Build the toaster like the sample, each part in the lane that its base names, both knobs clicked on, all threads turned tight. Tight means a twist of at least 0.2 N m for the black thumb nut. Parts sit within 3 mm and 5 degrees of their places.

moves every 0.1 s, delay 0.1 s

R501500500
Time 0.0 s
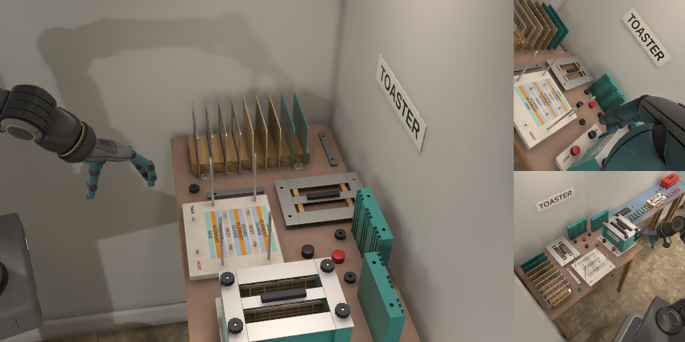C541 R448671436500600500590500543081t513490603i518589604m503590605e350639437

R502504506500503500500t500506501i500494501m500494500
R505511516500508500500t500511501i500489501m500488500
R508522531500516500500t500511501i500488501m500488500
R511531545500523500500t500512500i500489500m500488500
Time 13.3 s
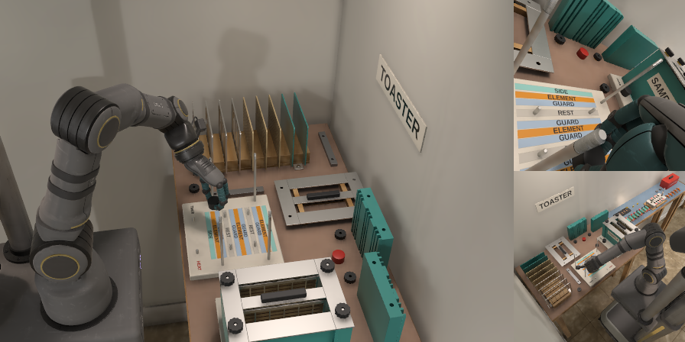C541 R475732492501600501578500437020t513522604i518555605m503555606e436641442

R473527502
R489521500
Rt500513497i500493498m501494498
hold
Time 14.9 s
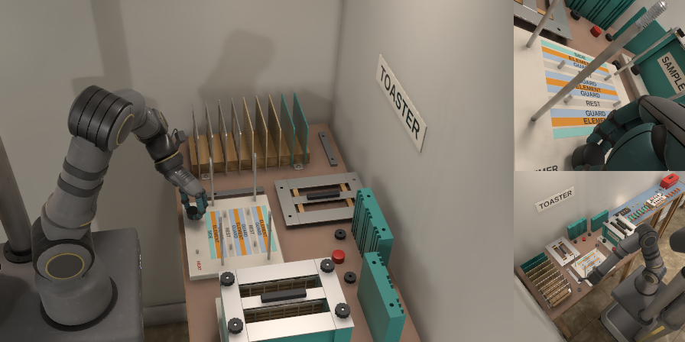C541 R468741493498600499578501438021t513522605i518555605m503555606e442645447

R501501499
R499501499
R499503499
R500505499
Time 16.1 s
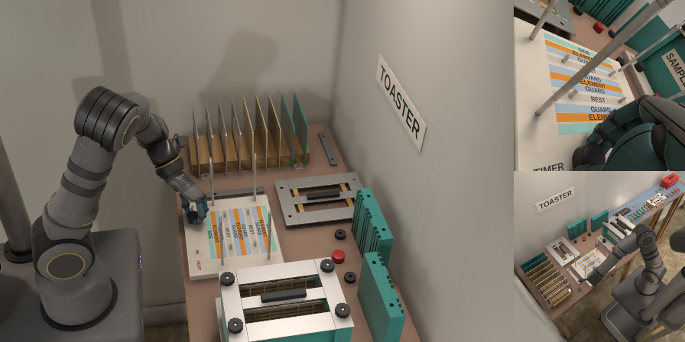C541 R468744493498600499578501438022t513522604i518556605m503556606e444646448

R501497500t500499500m500501500
R500493499t500498500i500502500m500502500
R500489499t500498500i500502500m500502500
R499486499501500499500t500495500i500505500m500506500
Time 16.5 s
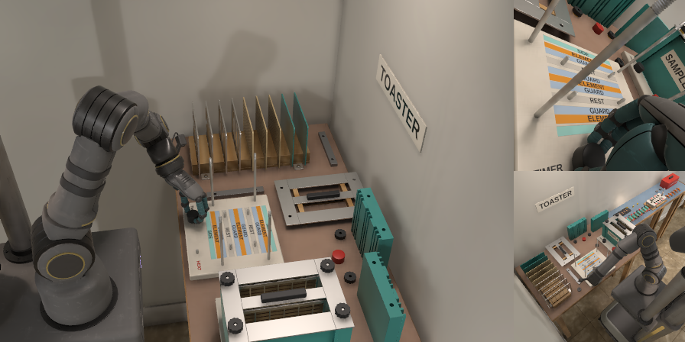C541 R468742493498600499578501438026t513519605i518558605m503558606e443645448

R499486499501500498500t500496500m500505500
R499490499501500498500t500498500m500503500
hold
hold
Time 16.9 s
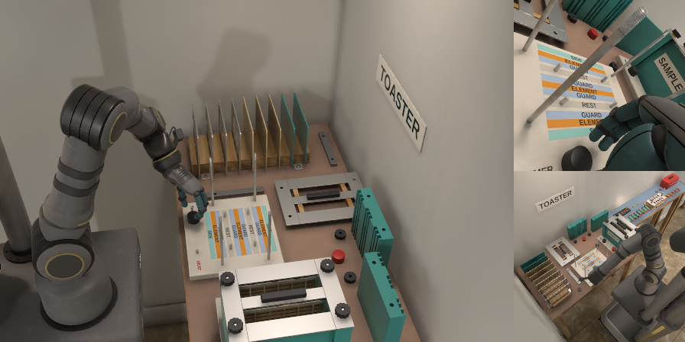C541 R467739493500600500578500438034t513516605i518562605m503563606e439643446

hold
Rt500504500i499498500m500496500
R501501500t500510500i499492500m500491500
Rt500513500i500488500m500487500
Rt500511500i500488500m500494499
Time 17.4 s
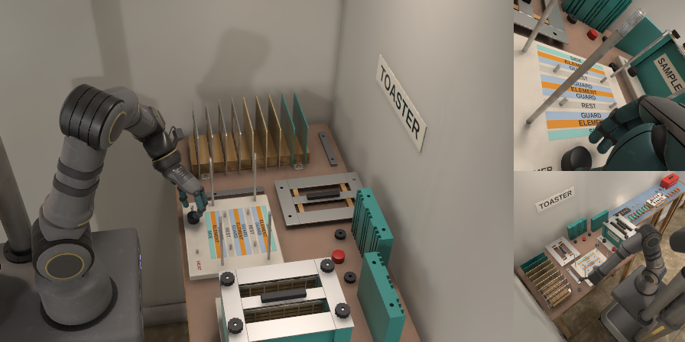C541 R467739493500600500578500438019t513524605i518556605m503555606e440643446

R501501499t500504500i500495500m500493499
R501502499t500501499m500498499
R501503499t500507497i500496498m500495499
R500503499t500502499i500498499m501500500
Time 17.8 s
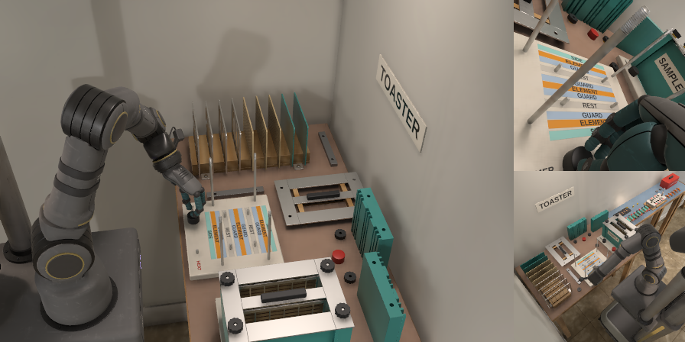C541 R467740493500600500578500438007t513530604i518549605m503549605e440644446

R500504499t501507498i500494498m500498499
R500505499t501512496i499492497m500497498
R501507499t502515494i499490496m500495498
R501508499i499493497e510505502
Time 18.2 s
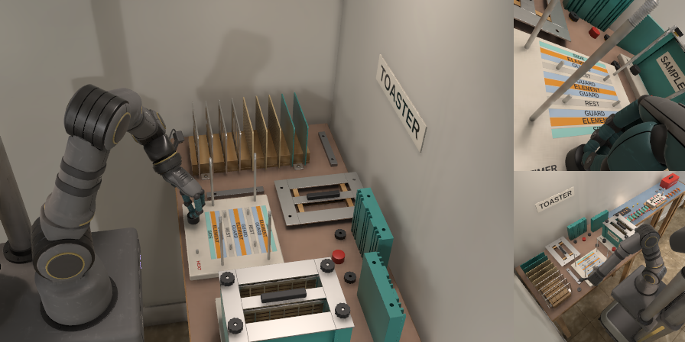C541 R467741493500600500578500438000t513538602i517544603m503546603e441644447

R501508499t501503499i500497499m500500501
R500509499t501500500i500499500m500502501
R500509499t502507497i500495498m501500500
R500509499t502509497i500494498
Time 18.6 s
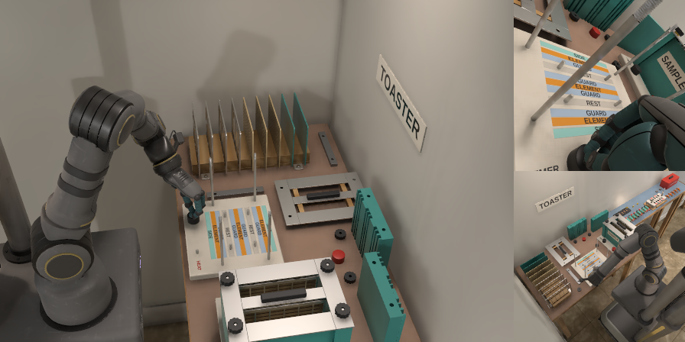C541 R468742493501600500578500438000t513537601i517544603m504544602e443645447

hold
Rt502510496i500493498m500499500
hold
Rt501508496i499494498m499500500
R500510500t501507498i499495499
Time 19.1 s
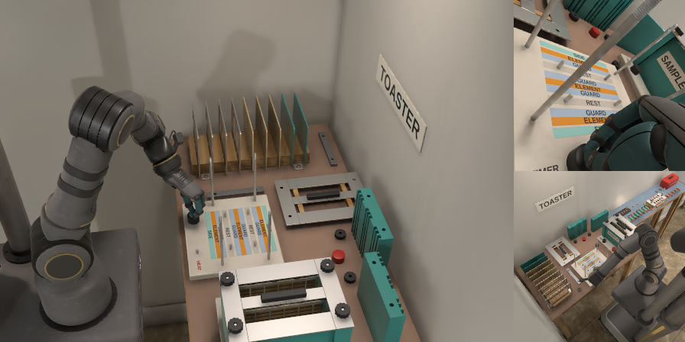C541 R467742493501600500578499438000t513538602i518543603m504544603e443645447

R500511500t501506498i499496499m500501501
R500512499
Rt502504499i500497500
Rt501503500i500498500
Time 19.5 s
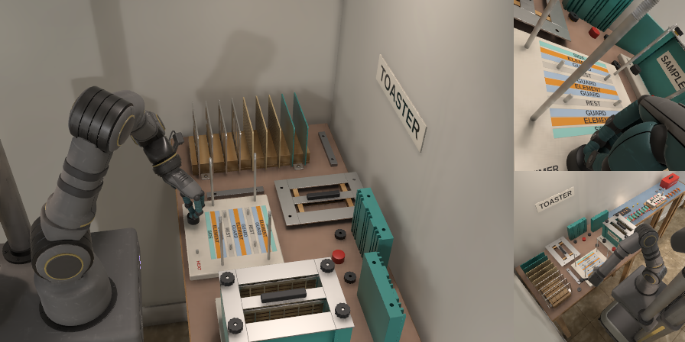C541 R468742493501600500578499438000t512538602i517543603m504545603e443645447

Rt501502500i500499500m500501501
R500512500t501501500
Rt501499501i500501501
R500510500m500502501
R500499500t501497501i500503501
R500484500t501494502i501505502m500504502
R501460500t501492502i501506501m500504501
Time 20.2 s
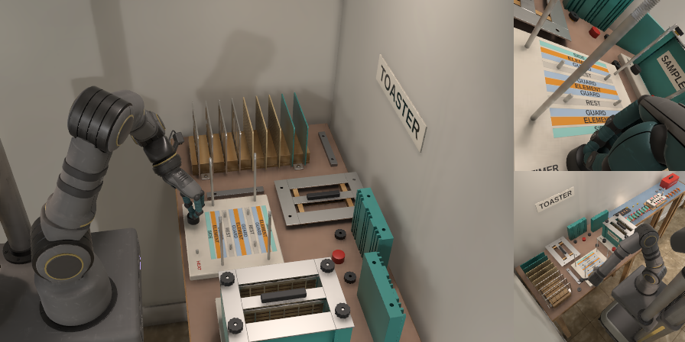C541 R467741493500600500578500438000t512535603i517546604m504547604e441644447

R501438499i500504501
R502426500501498500500t500496501
R505426502503494500500
R513436508507484501500
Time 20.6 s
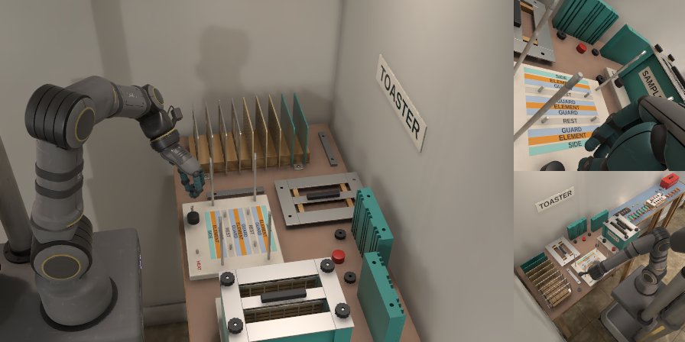C541 R468719494500600501580501439008t513529604i517550605m504549605e422639439

R520450514511473502500
R527469519514465502500
R530484521516462503500
R532495521516461505500
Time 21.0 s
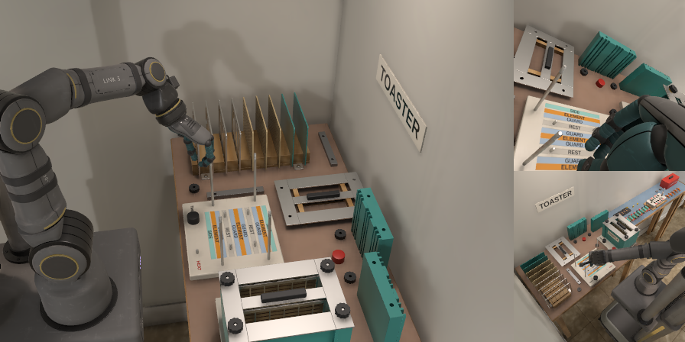C541 R475705500493599514595511471009t513529605i517550605m504549605e409639435

R533500522515461507500
R533501522514460509500
R534502523513461510500
R534502523512461512500
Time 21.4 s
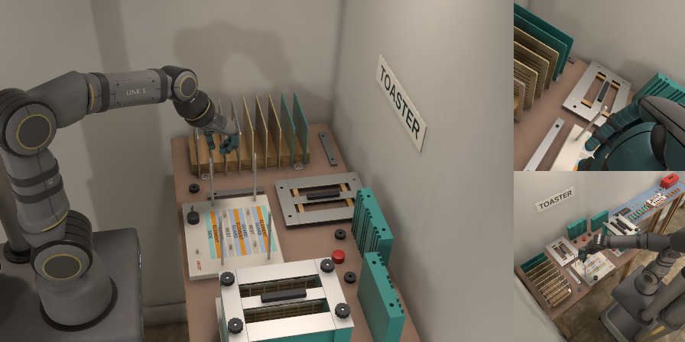C541 R484705508474594523596522518009t513529605i517550605m504549605e418638435

R534504524511461514500
R533506524509460515500
R532511525507461516500
R529527523505464515500
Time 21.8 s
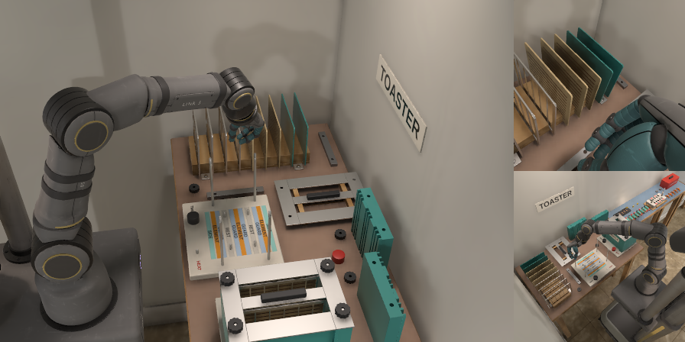C541 R494706517450585514573533560009t513529605i517550605m504549605e443644441

R525546520503470513500
R516563512502480508500
R508568506501490504500
R502559501
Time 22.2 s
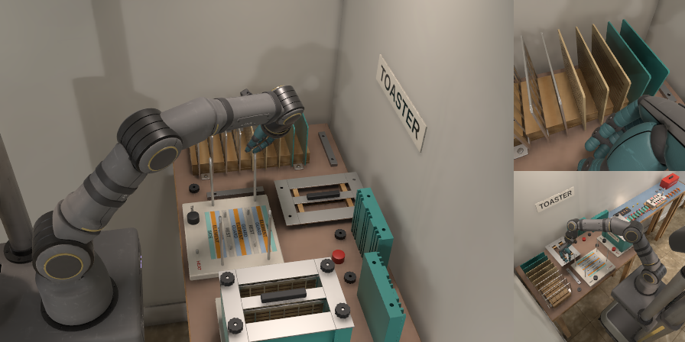C541 R500723522438578500549539578009t513529605i517550605m504549605e463658448

R500545500500499500500
R500526499
hold
hold
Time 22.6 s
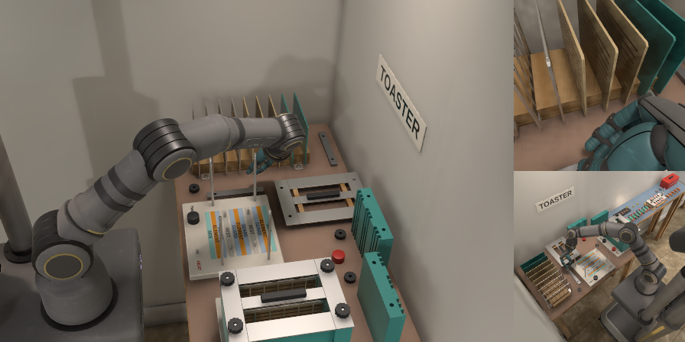C541 R500735522437578499548539578009t513529605i517550605m504549605e466662449

hold
hold
R500510500
R501520500
R501528500
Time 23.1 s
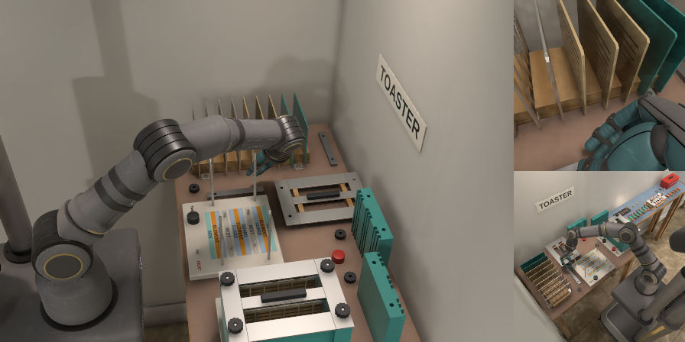C541 R500738522438578499548539578009t513529605i517550605m504549605e467663450

R501528500501501500500
R500522499
R500515499
R500508499
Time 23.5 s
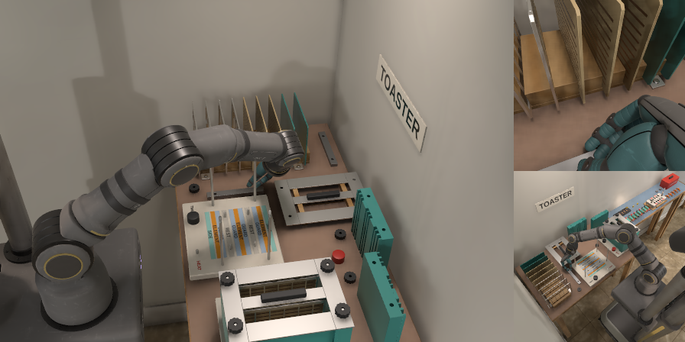C541 R501746522437578500549539578009t513529605i517550605m504549605e469666450

R501504500500499499500
R506502505500496495500
R511501509501493491500m499501501
R515501514501491487500
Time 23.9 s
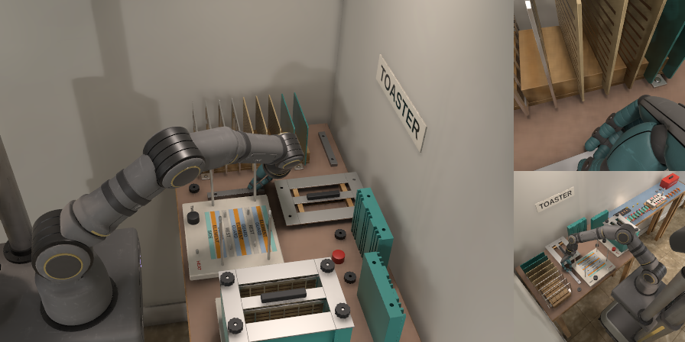C541 R502747524441581499548536580007t513529605i517550605m504547604e469668451

R517500515502490485500m499504502
R518500516503490485500
R519501516503491485500m500505503
R518501515504492485500m500505503
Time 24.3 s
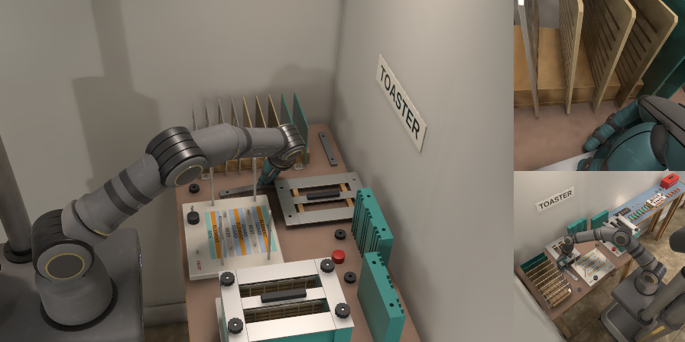C541 R508748529456590496543526586007t513529605i517550605m503547604e470670455

R517500514504493486500m500506503
R512495509503495491500
R506489505m499508503
R502476501
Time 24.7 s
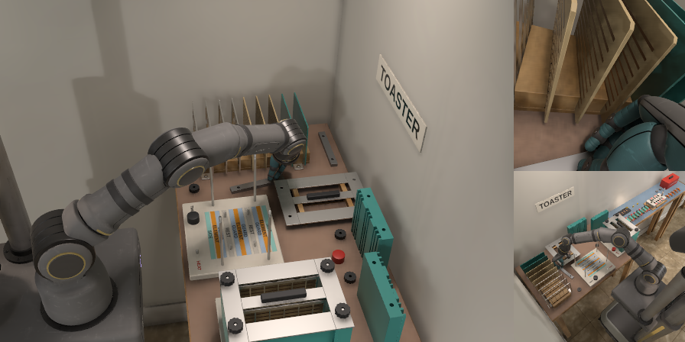C541 R513747533467594497540517590010t513529605i517550605m503552607e470672456

R500467500m500500499
R500472499m500497499
R500484499m501496499
Rm500497499
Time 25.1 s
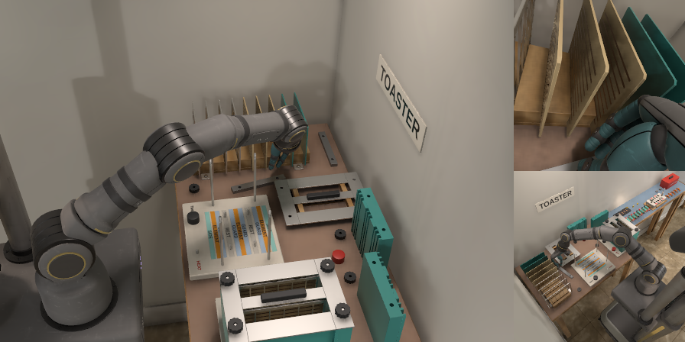C541 R513738533467595497540517590009t513529605i517550605m503551606e468669456

hold
hold
R500486499t500498500i500503500m500503500
R500472499500499499500t500492500i500508500m500508500
R499451498500496498500t500490500i500510500m500511500
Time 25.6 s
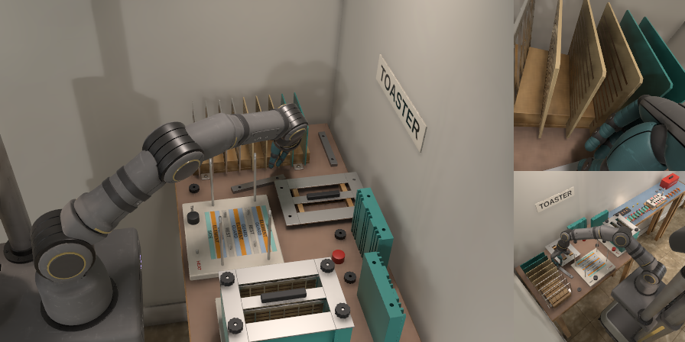C541 R513736533467594497540517590011t513528605i517551605m503551605e467667455

R496440497500490496500
R492443495502479492500
R488457493503468488500
R486476490505461486500
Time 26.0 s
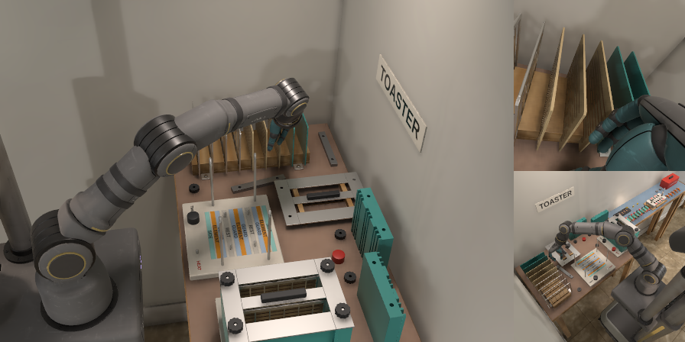C541 R511718533474596494527514595029t513519605i517560605m503561605e464663453

R486491489507459485500
R486512489509459486500
R487531490509462488500
R490550492507471492500
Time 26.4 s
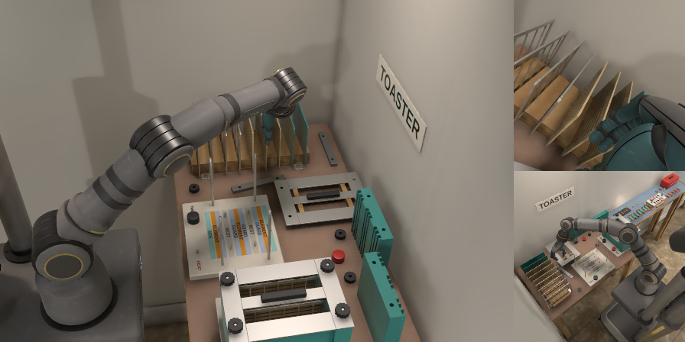C541 R507716529494600495482504598030t513519605i517560605m503561605e466662448

R494560495505483496500
R497555497503492498500
R499543498
R500525499
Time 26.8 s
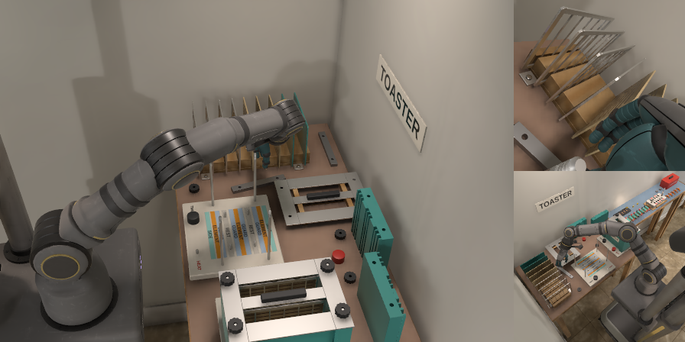C541 R506735528500600500462500593030t513519605i517560605m503561605e471667447

hold
hold
hold
hold
